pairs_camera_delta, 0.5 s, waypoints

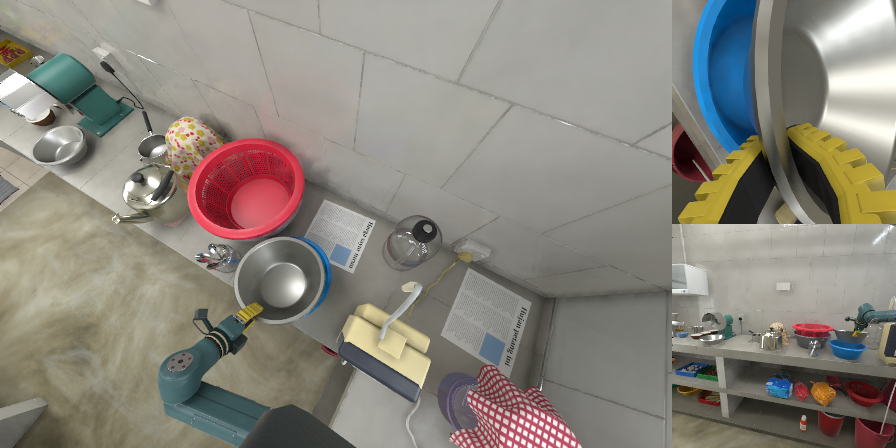R -234 256 667, 35 -21 91, 45 -82 -36, 2. Base. Camera 939, 0 -36 -93

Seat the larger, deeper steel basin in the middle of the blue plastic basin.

position x=+0 y=+0 z=-1 rotation rx=+0.5 ry=+0.3 rz=-0.1 grip=-2 | base forward=+0 left=+0 turn_left=+0.0
